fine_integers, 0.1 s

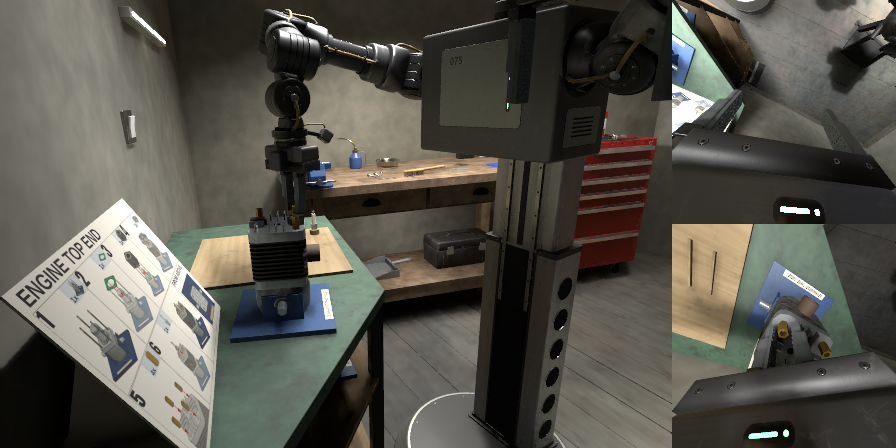R 523 -117 225, 0 0 -100, -31 95 0, 21. L 485 408 427, 0 0 -100, 0 100 0, 110. Base. Camera 848 605 425, -48 -83 -30, -86 51 -4
52310,-11697,22537,4867,-31036,37,2101,48459,40776,42723,10,31397,7,11000,0,0,0

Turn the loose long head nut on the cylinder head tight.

52243,-11757,22454,9395,-29979,35,2101,48484,40745,42723,11,31398,13,11000,0,1,-4
